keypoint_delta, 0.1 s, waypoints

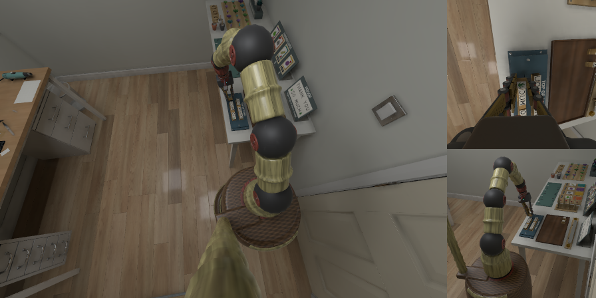R 44 797 693, 23 97 4, 96 -23 13, 21. Base. Camera 869, 0 93 37, 100 0 0

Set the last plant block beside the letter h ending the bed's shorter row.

R505517499507497500489502498 B500500501
